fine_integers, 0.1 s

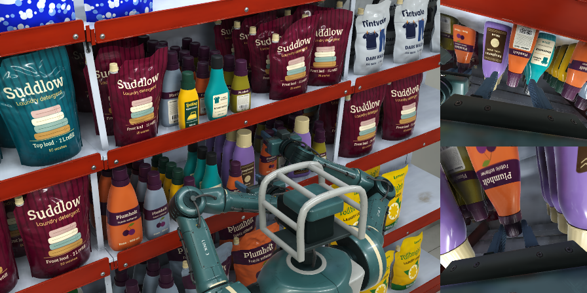R 550 -290 1221, 98 -18 -5, 18 98 0, 31. L 412 -101 1165, 99 -6 -14, 6 100 0, 64. Base. Camera -830 854 2121, 73 -50 -47, -56 -83 0
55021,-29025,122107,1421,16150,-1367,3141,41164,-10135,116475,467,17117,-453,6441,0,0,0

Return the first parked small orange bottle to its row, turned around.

56093,-28973,121652,1486,16146,-1426,0,43353,-9965,116484,460,17120,-449,6441,5,-4,0
